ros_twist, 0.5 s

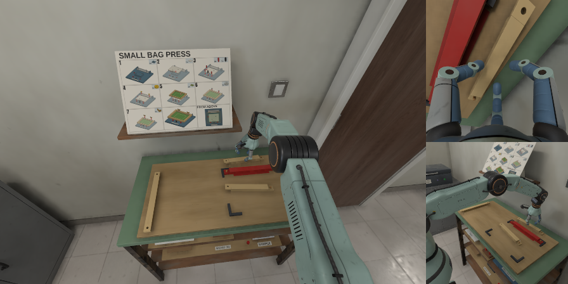R 687 -78 63, 10 14 -98, 99 0 10, 51, tips 0 -34 147, 29 17 146, -29 17 147. Base. Camera 55 198 741, 74 -11 -66, -15 -99 0

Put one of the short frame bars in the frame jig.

twist: {linear: {x: 0.001, y: 0.000, z: -0.037}, angular: {x: 0.00, y: 0.00, z: 0.00}}
gripper: {position: 0.052}
thumb: {thumb_x: 0.000, thumb_y: 0.000, thumb_z: 0.000}
index: {index_x: 0.000, index_y: 0.000, index_z: 0.000}
middle: {middle_x: 0.000, middle_y: 0.000, middle_z: 0.000}
cmd_vel: {linear: {x: 0.000, y: 0.000}, angular: {z: 0.000}}
